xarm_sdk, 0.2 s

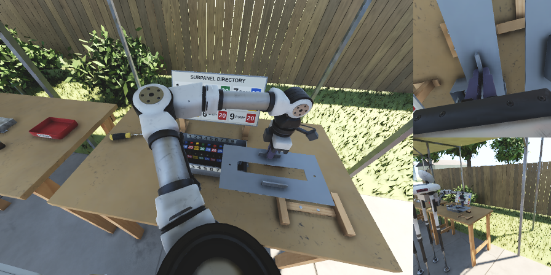R 635 -157 137, 0 0 -100, -100 -2 0, 6. Base. Head 10 46. Camera 250 14 584, 69 12 -72, 18 -98 0
arm.set_servo_cartesian([634.5, -156.6, 137.2, -179.8, -0.2, -89.1])
arm.set_gripper_position(44)
base.move(0.0, 0.0, 0.0)
head.move(10.3, 45.8)

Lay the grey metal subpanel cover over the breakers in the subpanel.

arm.set_servo_cartesian([655.0, -101.3, 138.2, -179.8, -0.2, -88.3])
arm.set_gripper_position(0)
base.move(0.0, -0.1, 0.0)
